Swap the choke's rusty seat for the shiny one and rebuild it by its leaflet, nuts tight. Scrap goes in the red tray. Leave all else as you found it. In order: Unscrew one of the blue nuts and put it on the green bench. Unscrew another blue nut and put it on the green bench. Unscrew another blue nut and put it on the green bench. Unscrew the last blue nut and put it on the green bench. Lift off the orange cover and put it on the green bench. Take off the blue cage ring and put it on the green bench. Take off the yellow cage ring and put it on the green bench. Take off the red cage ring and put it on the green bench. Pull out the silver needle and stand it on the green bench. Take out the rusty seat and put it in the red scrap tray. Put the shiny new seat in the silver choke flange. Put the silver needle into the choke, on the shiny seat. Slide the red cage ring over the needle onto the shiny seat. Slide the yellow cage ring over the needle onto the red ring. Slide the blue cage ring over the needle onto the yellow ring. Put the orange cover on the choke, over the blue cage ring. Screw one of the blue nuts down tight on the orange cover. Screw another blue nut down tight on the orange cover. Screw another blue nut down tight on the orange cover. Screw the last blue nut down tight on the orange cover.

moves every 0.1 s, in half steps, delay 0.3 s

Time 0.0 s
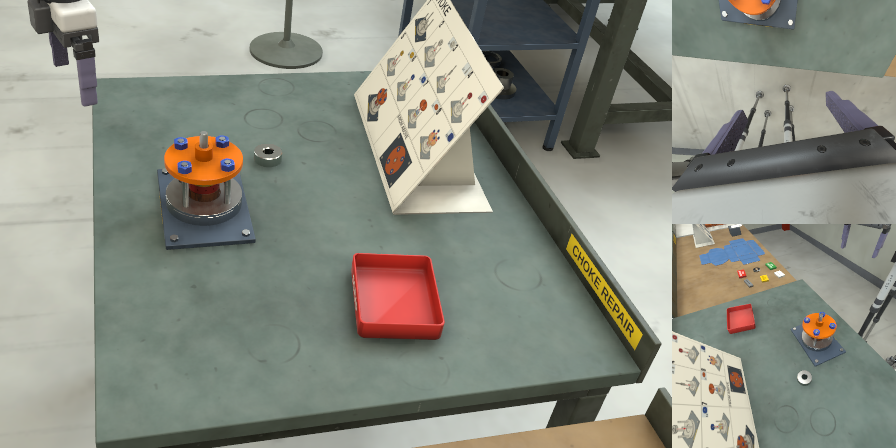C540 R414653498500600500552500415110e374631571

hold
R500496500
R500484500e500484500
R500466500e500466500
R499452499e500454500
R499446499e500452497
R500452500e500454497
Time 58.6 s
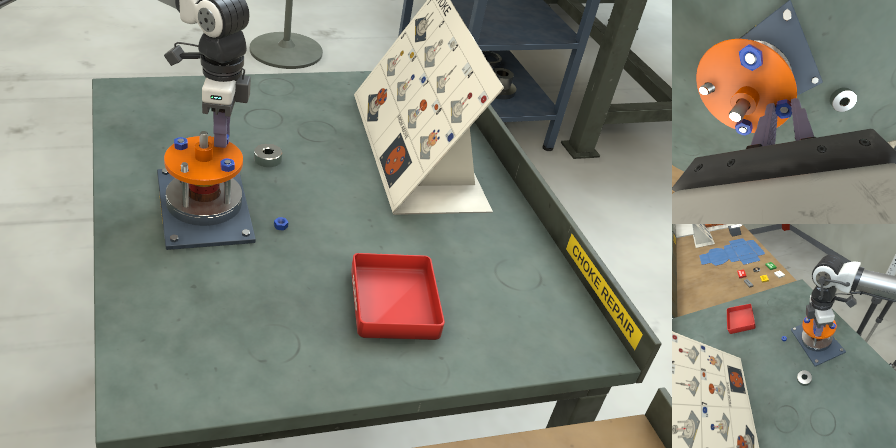C540 R461701541500600500486500599021e387644592

R501500501500380500500
R501500501500380500500
R501500501500380500500
R501500501500382500500
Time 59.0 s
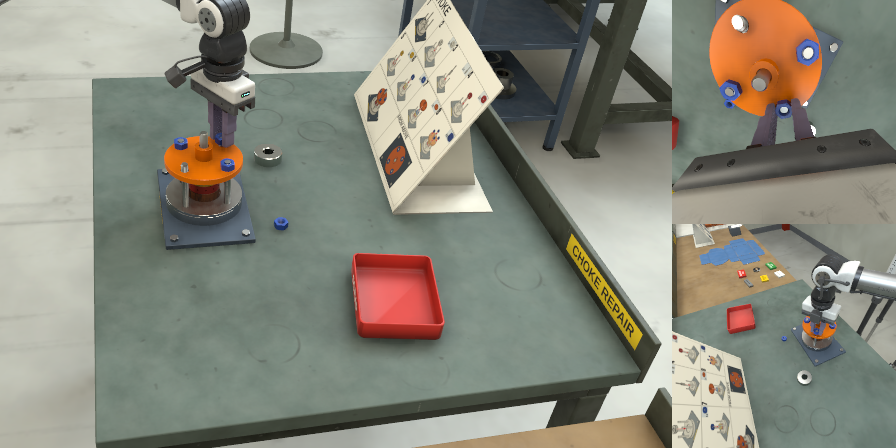C540 R461701541500600500415500552021e387642592

R501500501500390500510
R500500503500428500500
R499500501500472500500
hold
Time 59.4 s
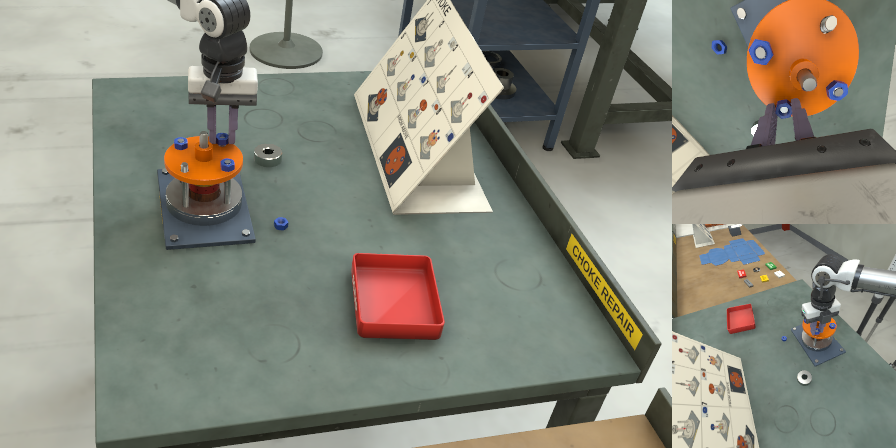C540 R462701541500600500405500470021e386638591

R500500500
hold
R500502500500508500500
R500502500500548500500
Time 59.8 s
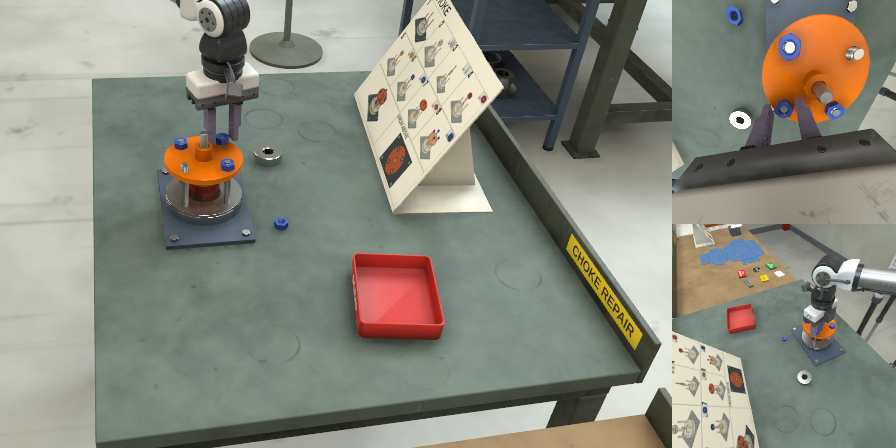C540 R461701541500600500414500449031e386638591

R500500500500592500500
R500500500500616500500e498520504
R500500500500620500500
R500500500500620500500
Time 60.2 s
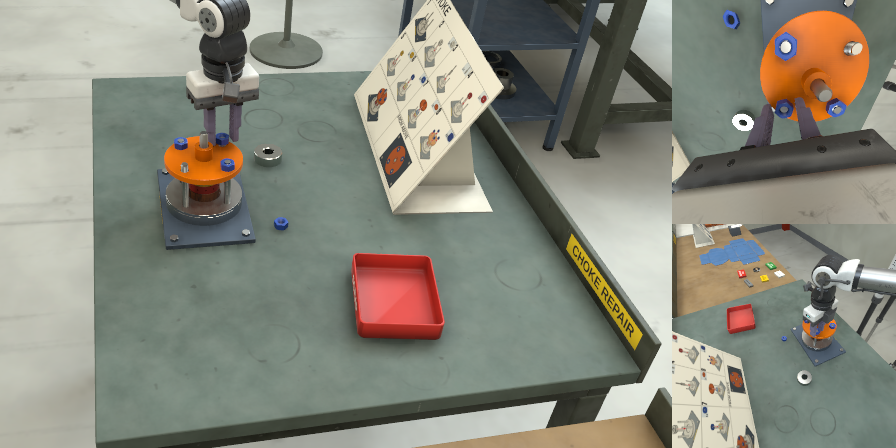C540 R462701541500600500408500462031e386638592

R500498500500618500500
R500500500500618500500
R500500500499620499500
R500500500499620499500e500520503
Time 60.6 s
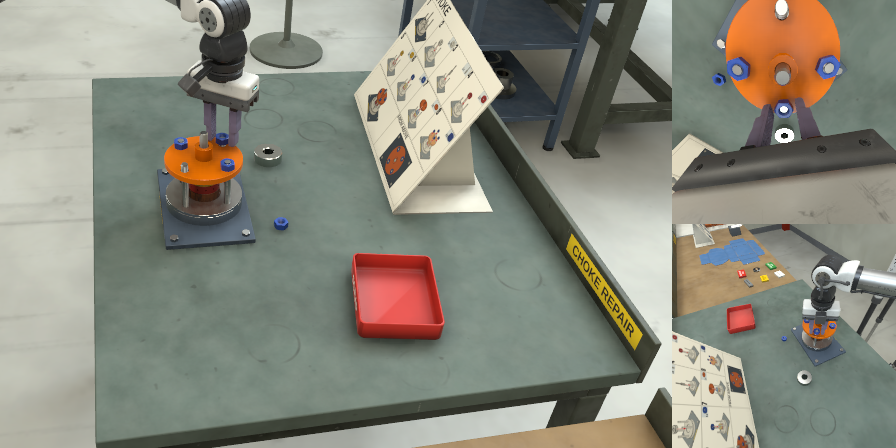C540 R462701541500600500411500545031e387642592

R500500500501620499500
R500500500501620499500
R500500500500620500500
R500500500500618500500
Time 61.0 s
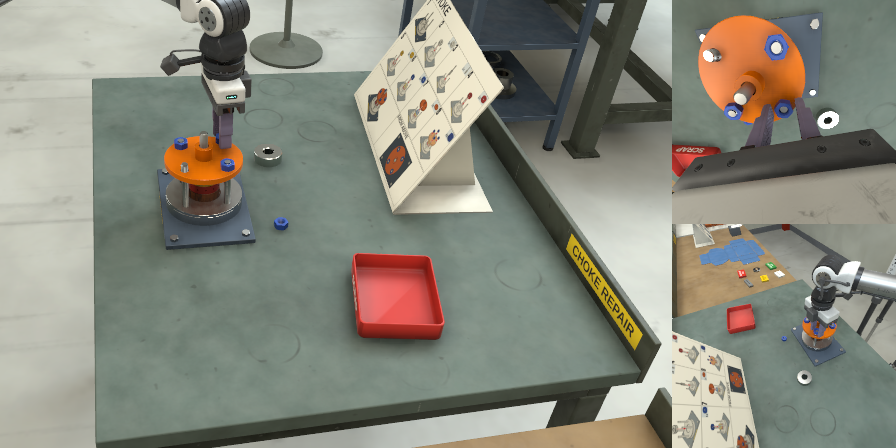C540 R461701541500600500477500597031e386645592

R500500500500618500500
R500500500500620500500e504516499
R500500500500620500500
R500502500500620500500
